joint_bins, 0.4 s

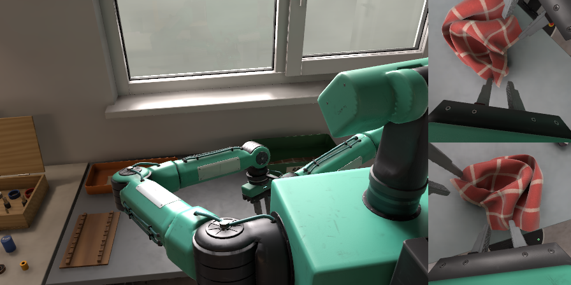R joints 86 12 -106 120 73 -84 123, 383 19 33, 11 -7 -99, -20 -98 5, 38. L joints 75 30 -89 103 90 -84 -81, 498 65 35, -23 -11 -97, -45 89 0, 29. Torso joints 578. Base. Camera -316 307 829, 85 -10 -52, -14 -99 -4

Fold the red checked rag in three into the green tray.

124 128 124 126 122 130 128 87 124 127 126 126 124 131 126 67 128 128 128 128
